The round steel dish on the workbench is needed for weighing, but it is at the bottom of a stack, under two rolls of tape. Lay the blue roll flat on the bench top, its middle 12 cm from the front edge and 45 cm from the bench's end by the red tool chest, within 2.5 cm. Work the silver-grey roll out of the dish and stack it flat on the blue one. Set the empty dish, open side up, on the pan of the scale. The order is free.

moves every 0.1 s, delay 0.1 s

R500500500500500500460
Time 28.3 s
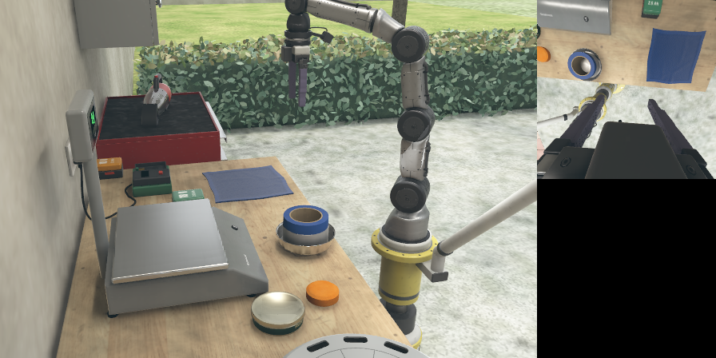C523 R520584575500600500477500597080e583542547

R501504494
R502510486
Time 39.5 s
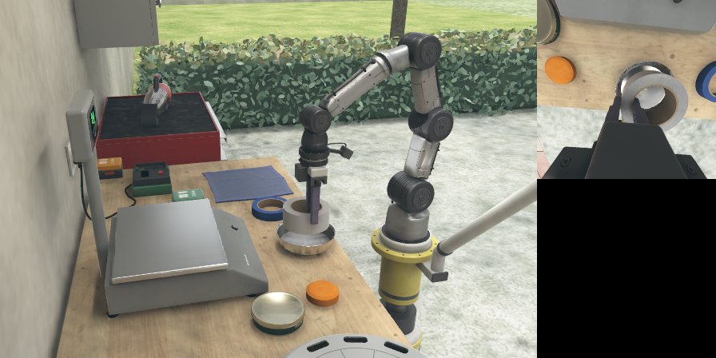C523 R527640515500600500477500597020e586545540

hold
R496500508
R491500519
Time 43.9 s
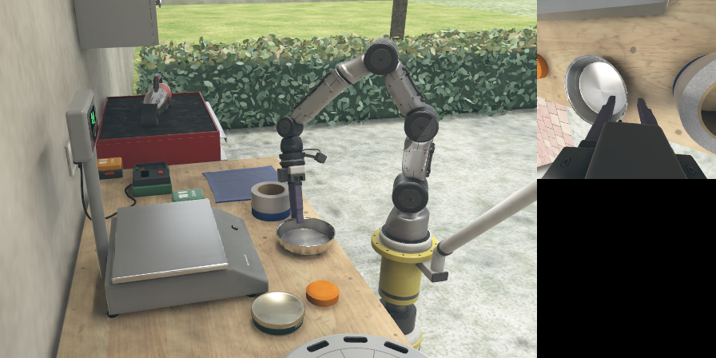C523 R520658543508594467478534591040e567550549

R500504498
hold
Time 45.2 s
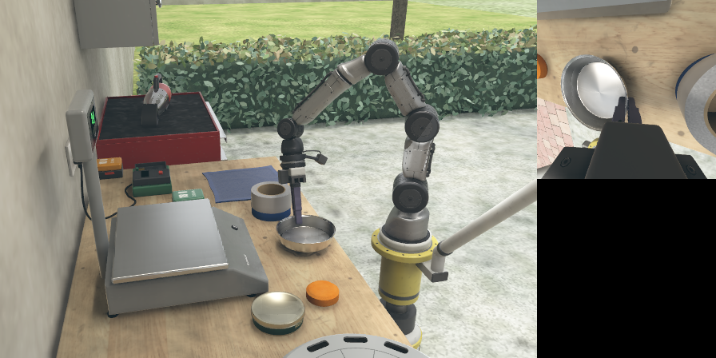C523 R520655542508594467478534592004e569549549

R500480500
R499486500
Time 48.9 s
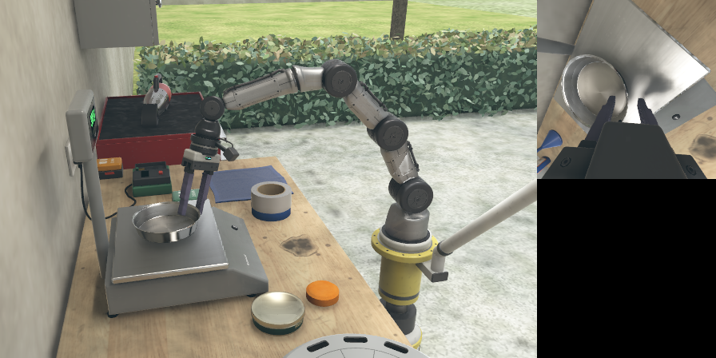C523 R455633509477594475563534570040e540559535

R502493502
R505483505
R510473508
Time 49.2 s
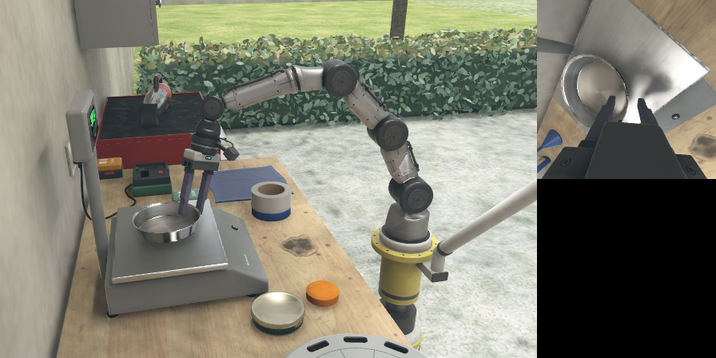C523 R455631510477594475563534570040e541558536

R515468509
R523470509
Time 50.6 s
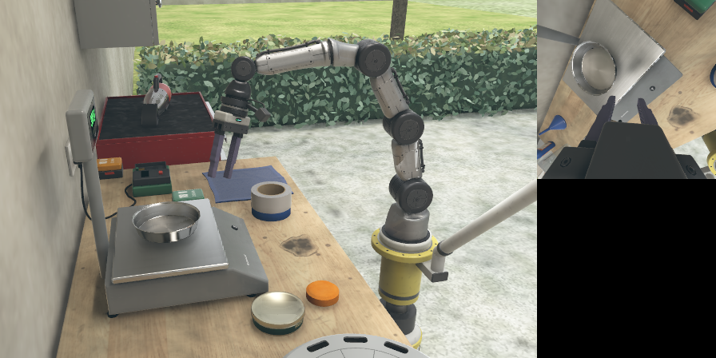C523 R472612515477594475563534570040e559549539

hold
hold
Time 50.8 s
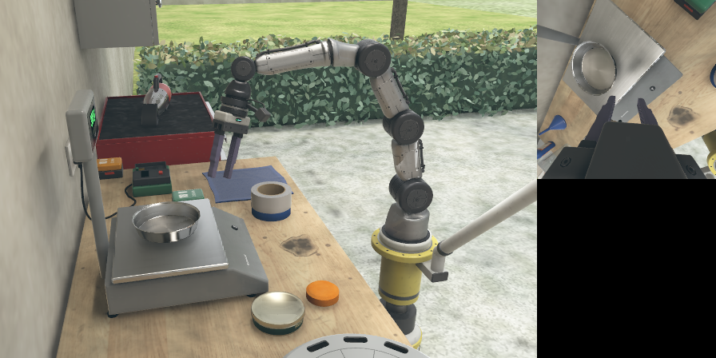C523 R472612515477594475563534570040e559549539

hold
hold
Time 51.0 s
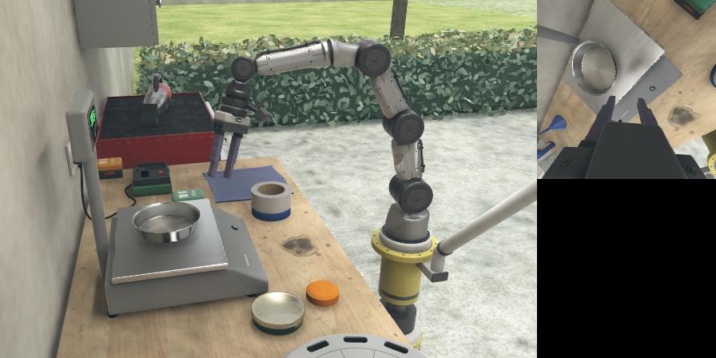C523 R472612515477594475563534570040e559549539

done
